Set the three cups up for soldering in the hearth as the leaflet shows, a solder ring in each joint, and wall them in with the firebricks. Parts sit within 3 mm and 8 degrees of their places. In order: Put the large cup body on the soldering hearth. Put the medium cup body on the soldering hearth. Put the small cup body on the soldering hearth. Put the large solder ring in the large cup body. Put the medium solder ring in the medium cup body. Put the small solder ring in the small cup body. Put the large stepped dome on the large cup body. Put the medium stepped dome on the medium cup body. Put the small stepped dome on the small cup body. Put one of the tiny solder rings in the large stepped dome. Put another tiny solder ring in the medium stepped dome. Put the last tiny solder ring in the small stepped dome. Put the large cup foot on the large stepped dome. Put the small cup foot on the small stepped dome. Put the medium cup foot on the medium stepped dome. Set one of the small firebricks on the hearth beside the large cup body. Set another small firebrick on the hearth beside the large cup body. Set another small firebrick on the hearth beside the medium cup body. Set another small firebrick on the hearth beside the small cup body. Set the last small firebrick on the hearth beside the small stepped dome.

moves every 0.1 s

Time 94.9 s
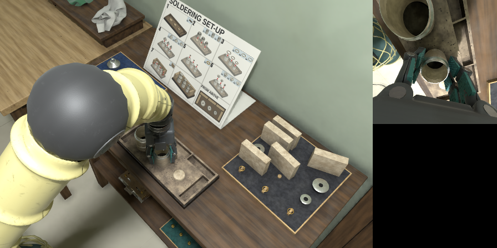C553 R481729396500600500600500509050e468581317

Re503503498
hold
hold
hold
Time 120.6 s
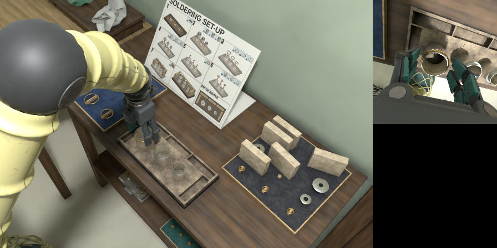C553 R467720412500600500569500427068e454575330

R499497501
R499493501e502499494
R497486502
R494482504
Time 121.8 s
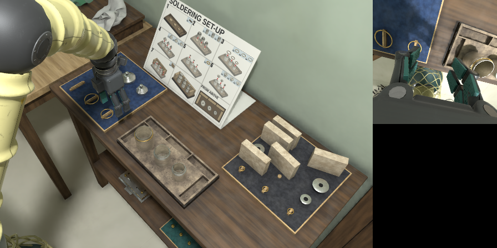C553 R443712434500600499569499427068e440574345

R469501530e487506524
R469501530
R469502530
R468504530
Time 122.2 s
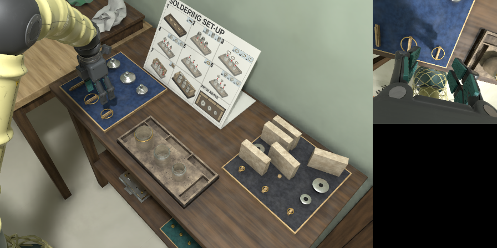C553 R427713449500600499569499427068e432576357

R469508530
R471513528501500500495e486513528
R477521522
R483527516
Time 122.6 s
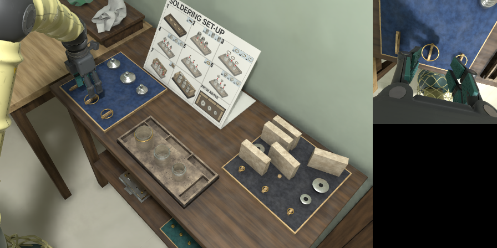C553 R417719459501600500569499427063e425582370

R491527509
R497523503
R500516499
R500511498
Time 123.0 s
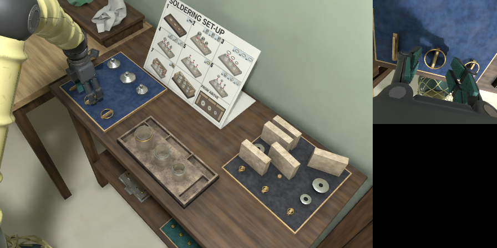C553 R414730462500600500569500427063e423587377

R500507499
R500504499
R500502499
hold
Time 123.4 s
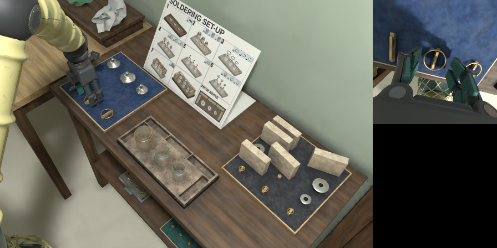C553 R414732461500600500569500427063e423588378

hold
R500501500
R500504500
R499505501
R499505501
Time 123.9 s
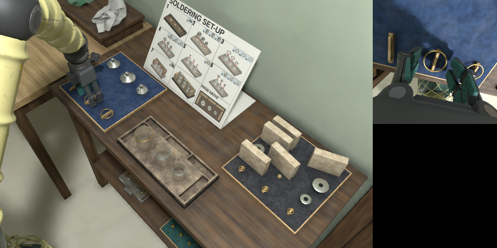C553 R414734462500600500569500427063e423589379

R500505500
R500504500
R500504500
R500503500
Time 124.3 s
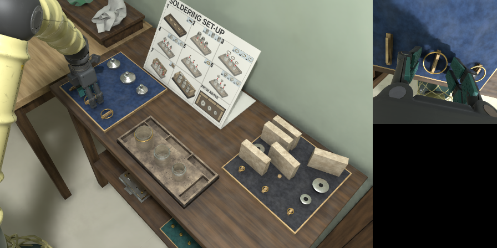C553 R414736462500600500569500427063e423590380

R500503500
R499502500
R499501499500500500492
hold
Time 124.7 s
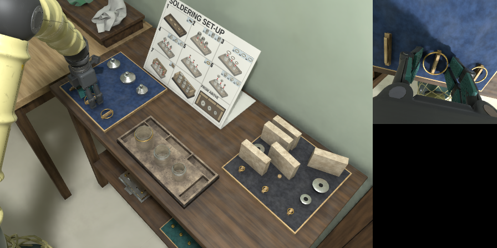C553 R414736461500600500569500427055e422590380

hold
hold
R500500501500500500491
hold
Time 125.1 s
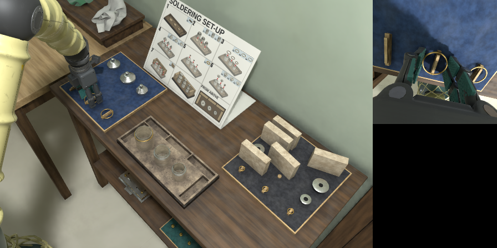C553 R414736462500600500569500427049e422590380

hold
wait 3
R500497499
R500494499
R500489500
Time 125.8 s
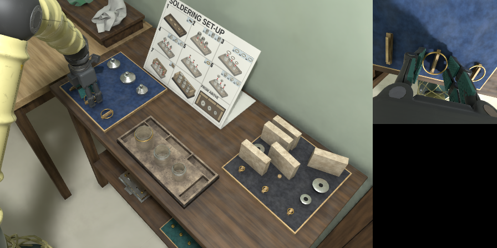C553 R414734461500600500569500427049e422589379

R500484500
R500477500e504490487
R501470499
R506465494
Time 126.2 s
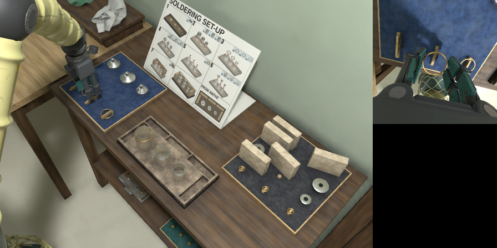C553 R415723461500600500569500427049e423585374

R512464488
R520471480
R527480473
R531488470e522490469
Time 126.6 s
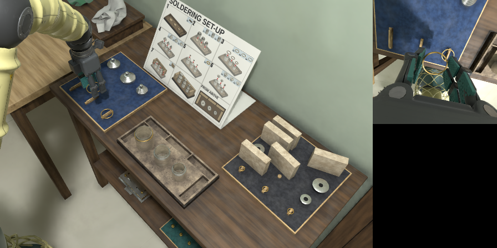C553 R423712453500600501569500427049e428577361

R532493470
R532496469
R531498468
R530500469
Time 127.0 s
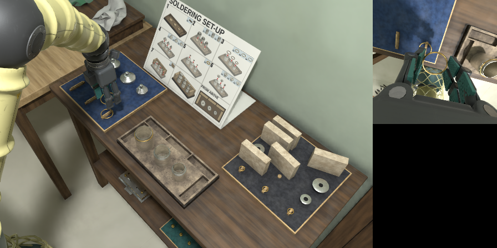C553 R439710437500600501569501427049e437574348

R530502470e519497476
R531502469499500500500
R532501469
R531499470
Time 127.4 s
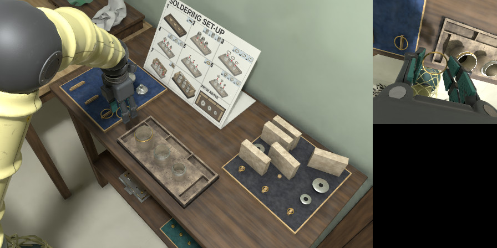C553 R451711425500600500569501427049e445572336

R530498471
R531499471e516500472
R531501470
R530501469
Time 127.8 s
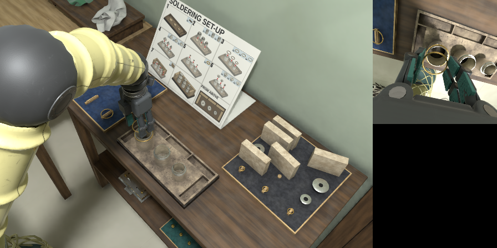C553 R467711410499600500569501427049e453572323

R528500469
R527502470e512503473
R526505474
R520510482
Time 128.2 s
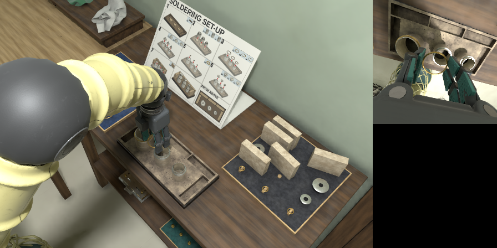C553 R479713398499600500569501427049e458574311

R512514489
R505513496
R501509500
R499505500
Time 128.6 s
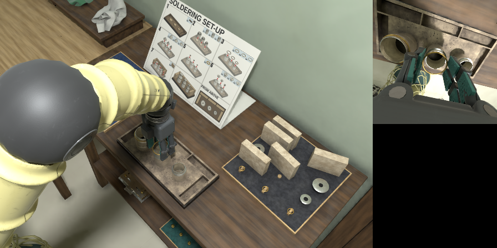C553 R481718396500600500569500427049e461576312

R499503500
R500502501
R500503501
R500503500
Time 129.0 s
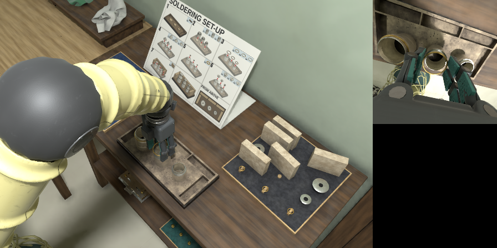C553 R481719396500600500569500427049e461576314

R500502500
R500501500
hold
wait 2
R500500500
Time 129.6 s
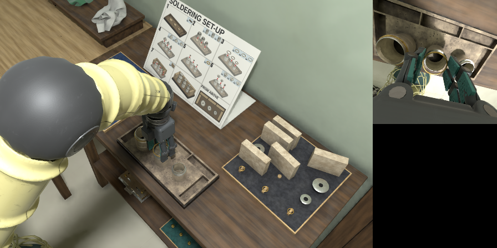C553 R481720396500600500569500427049e461576314

R500502500
R501503501
R501502501
R500502500
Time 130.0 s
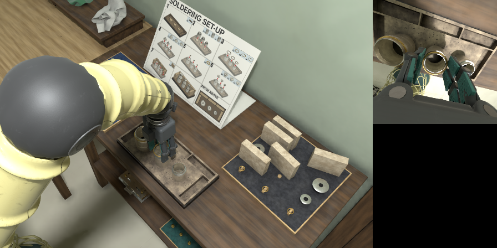C553 R481721396500600500569500427049e462577315

R499502500
R500502500
R500502500
R500502500
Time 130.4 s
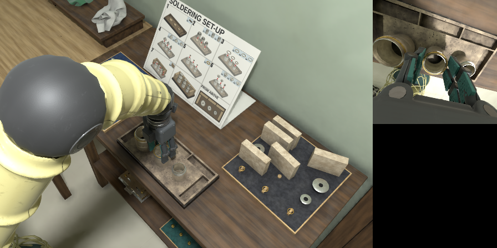C553 R482722396500600500569500427049e462577316

R500502500
hold
hold
R500502500500500500511
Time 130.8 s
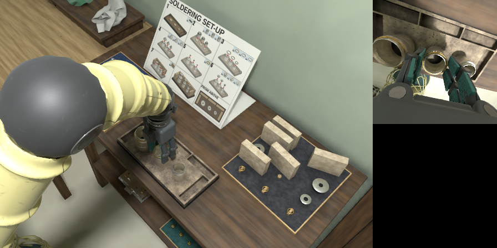C553 R482722396500600500569500427049e462577316

hold
hold
hold
hold
